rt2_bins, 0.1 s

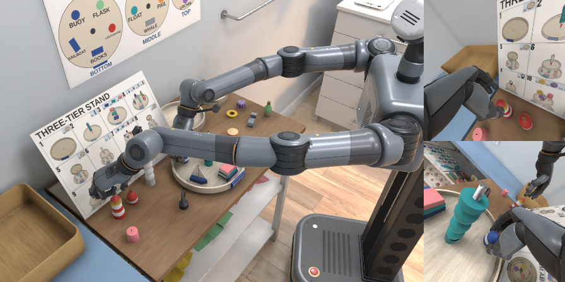R 682 134 56, 0 0 -100, 26 97 0, 27, tips 17 26 123, 26 70 124, 6 69 124, -14 43 56. L 825 375 120, 10 -18 -98, -87 -50 0, 42, tips 16 -17 124, 26 -76 124, 6 -76 125, -13 -40 66. Base. Camera 393 1018 970, 16 -72 -68, -98 -21 0

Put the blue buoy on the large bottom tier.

0 128 128 125 128 128 128 222 127 126 129 128 128 128 128 128 128 128 128 128 128 128 128 128 128 128 143 128 128 128 128 128 128 128 128 128 128 128 128 128 128 128
